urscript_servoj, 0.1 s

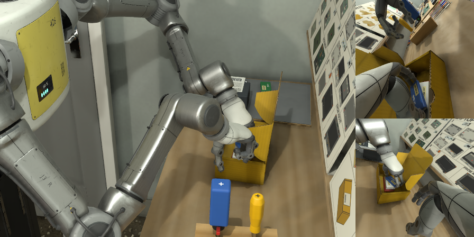R joints 32 11 -39 116 24 -87 21, 566 54 152, 1 8 -100, 76 65 6, 55, tips 13 16 134, 25 86 135, 6 87 135, -11 44 71. L joints 42 68 -78 115 25 -28 23, 591 260 53, 30 10 -95, -51 86 -7, 72, tips 11 -5 134, 25 -95 135, 6 -91 134, -11 -47 60. Torso joints 825. Base. Camera 612 -914 880, -16 83 -53, 98 18 -1
servoj([0.5507, 0.1959, -0.6754, 2.0199, 0.4186, -1.5220, 0.3714]) # right
rq_move(121) # right
set_thumb([0.013, 0.016, 0.134]) # right
set_index([0.025, 0.086, 0.135]) # right
set_middle([0.006, 0.087, 0.135]) # right
set_ring([-0.011, 0.044, 0.071]) # right
servoj([0.7414, 1.1839, -1.3578, 2.0008, 0.4286, -0.4812, 0.4080]) # left
rq_move(77) # left
set_thumb([0.011, -0.005, 0.134]) # left
set_index([0.025, -0.095, 0.135]) # left
set_middle([0.006, -0.091, 0.134]) # left
set_ring([-0.011, -0.047, 0.060]) # left
set_torso([0.825])
set_base([0.000, 0.000, 0.0000])

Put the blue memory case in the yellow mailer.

servoj([0.5503, 0.1966, -0.6760, 2.0280, 0.4168, -1.5269, 0.3742]) # right
set_thumb([0.013, 0.015, 0.134]) # right
set_index([0.026, 0.086, 0.135]) # right
set_middle([0.006, 0.086, 0.135]) # right
servoj([0.7376, 1.1851, -1.3534, 2.0032, 0.4240, -0.4812, 0.4097]) # left
rq_move(114) # left
set_thumb([0.013, -0.033, 0.132]) # left
set_index([0.024, -0.081, 0.135]) # left
set_middle([0.006, -0.082, 0.133]) # left
set_base([0.000, 0.000, 0.0001])
